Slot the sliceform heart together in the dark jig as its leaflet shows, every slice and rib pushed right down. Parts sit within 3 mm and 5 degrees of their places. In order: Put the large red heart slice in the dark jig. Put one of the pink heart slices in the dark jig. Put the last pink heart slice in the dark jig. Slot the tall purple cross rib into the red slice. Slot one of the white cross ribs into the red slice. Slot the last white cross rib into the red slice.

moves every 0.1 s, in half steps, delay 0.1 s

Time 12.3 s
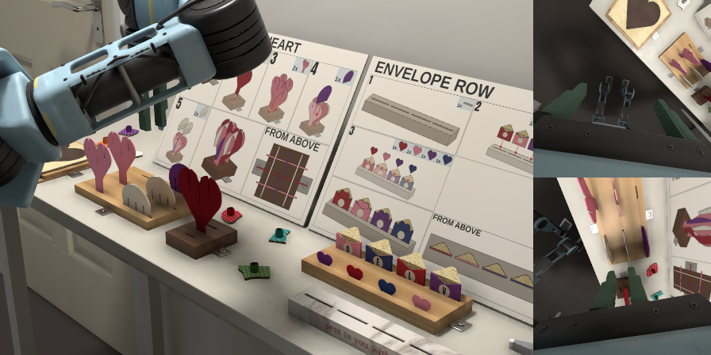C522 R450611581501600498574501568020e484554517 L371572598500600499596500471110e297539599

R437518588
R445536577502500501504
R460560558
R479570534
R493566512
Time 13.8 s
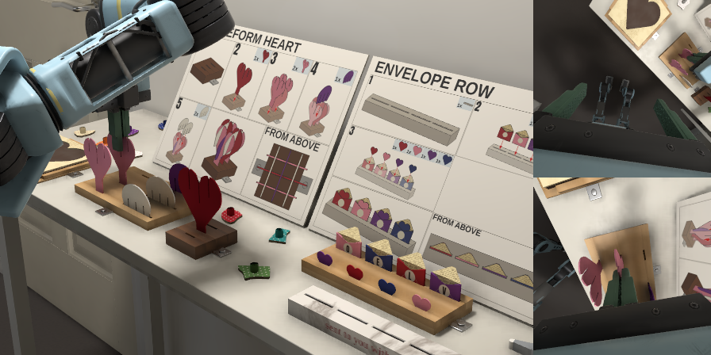C522 R435629602500600499574500568002e474557539 L371572598500600499596500471110e297539599

R500464500
R510442490
R524428473e518480458
R544436450e532488436
R563462430e544502418
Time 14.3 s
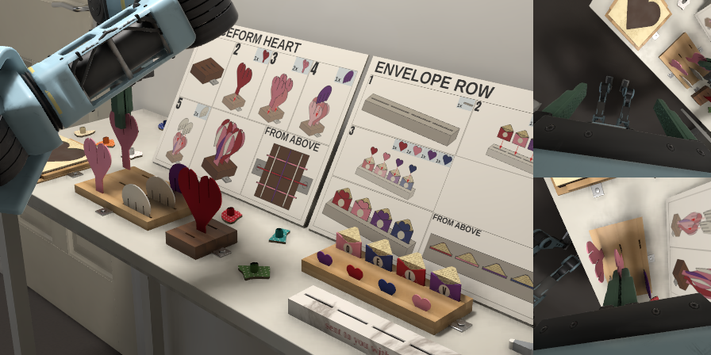C522 R441615596500600499574500568002e478552530 L371572598500600499596500471110e297539599

R571484419e550518407
R572494417e545526403
R574498415500498497500e539534401
R574498415e536548399
R574498415
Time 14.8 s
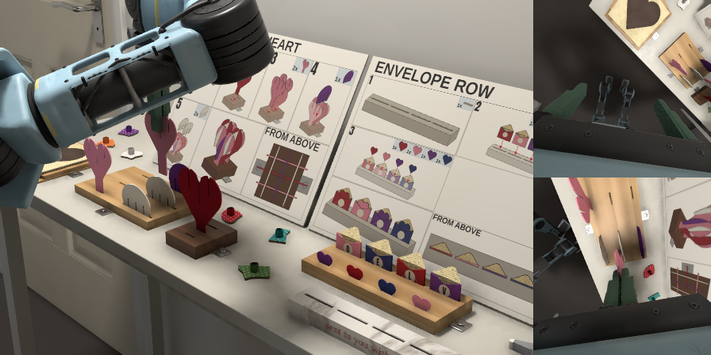C522 R460612573501600500573500568002e490561503 L371572598500600499596500471110e297539599

R574500415
R570514420
R561534428
R545548449
R521556476
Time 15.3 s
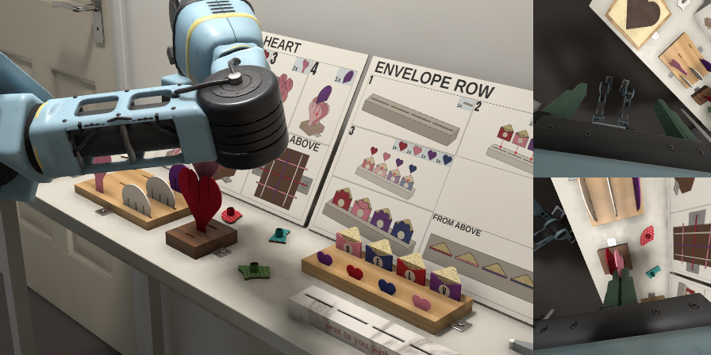C522 R476617554500600500573500569002e493576483 L371572598500600499596500471110e297539599

R504544495
hold
hold
R500500500
hold
R502502501
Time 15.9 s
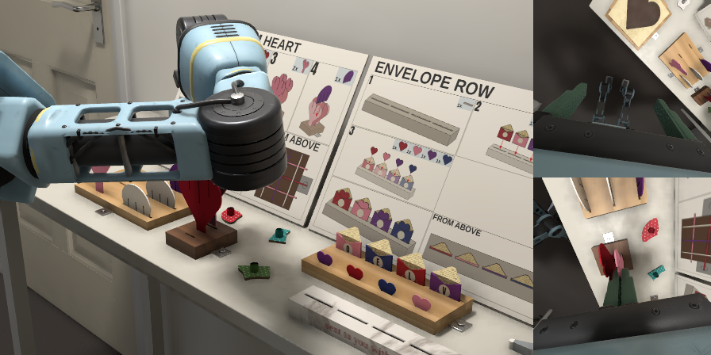C522 R477624553501600499573500569002e493582479 L371572598500600499596500471110e297539599

hold
R500504500
R500508500
R501514498
R501516498
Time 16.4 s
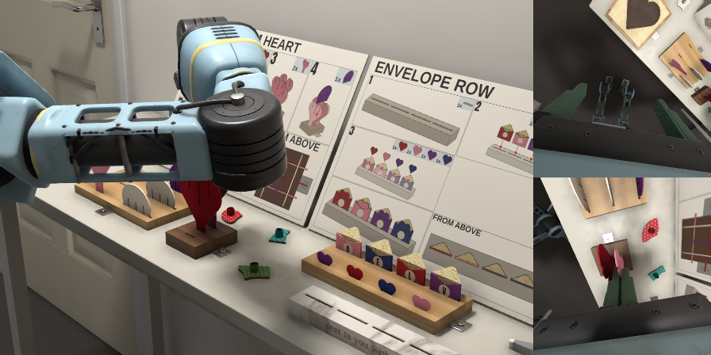C522 R478626553501600499573500569002e493582479 L371572598500600499596500471110e297539599

R500520500
R500518500
R500512500
hold
hold
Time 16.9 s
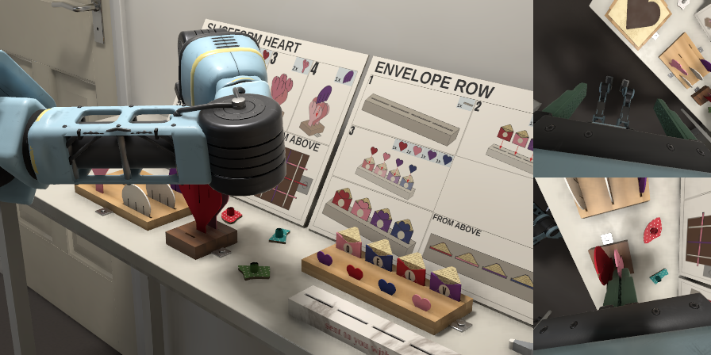C522 R478629553500600499573500569002e493583478 L371572598500600499596500471110e297539599

hold
R500502500500500500510
R500502500500500500507
hold
R500500500
R500488500
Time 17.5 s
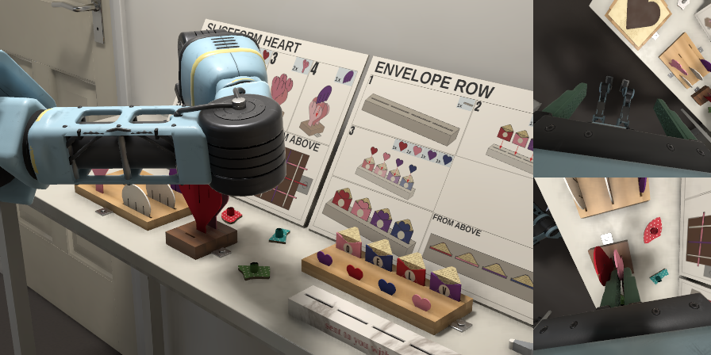C522 R478630553500600499573500569007e493583478 L371572598500600499596500471110e297539599

R500468500
R498444503
R491422508
R473426522500502500504
R444454545e498440557
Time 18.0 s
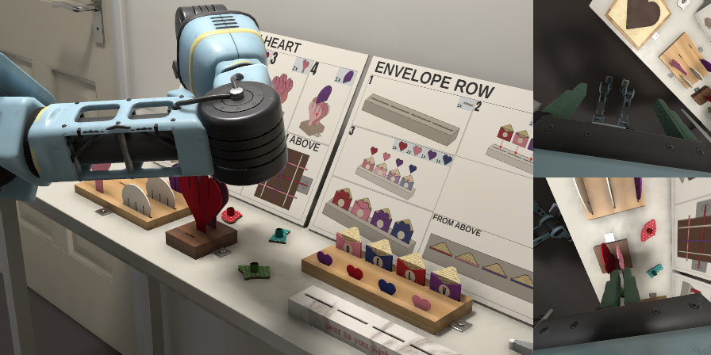C522 R476616554501600500573500568007e493576483 L371572598500600499596500471110e297539599

R425482560500500500507
R419500564
R418508563
R417512564
R418514566499500502505
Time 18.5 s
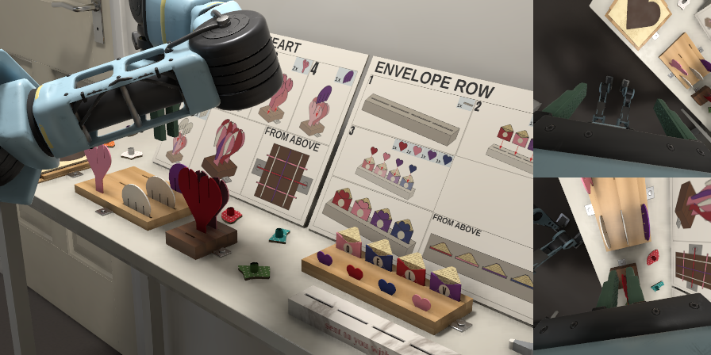C522 R458612569501600499573499568014e491562500 L371572598500600499596500471110e297539599

R418514566e466466593
R417514564e461476592
R419518564
R427530557502500501505
R439548549
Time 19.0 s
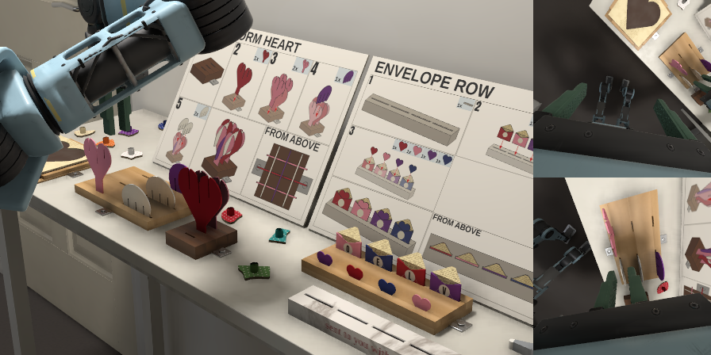C522 R433617588502600499573500568024e477551530 L371572598500600499596500471110e297539599

R460558532
R483556512
R498540503
hold
R503504500
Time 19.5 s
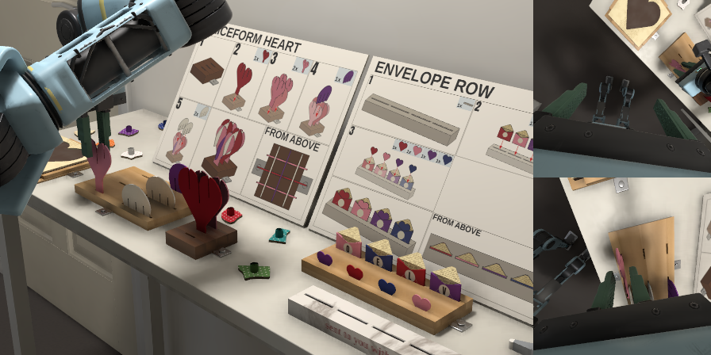C522 R426629594501600499573500568024e474554538 L371572598500600499596500471110e297539599

hold
R500500500
R500500500500500500476
hold
hold
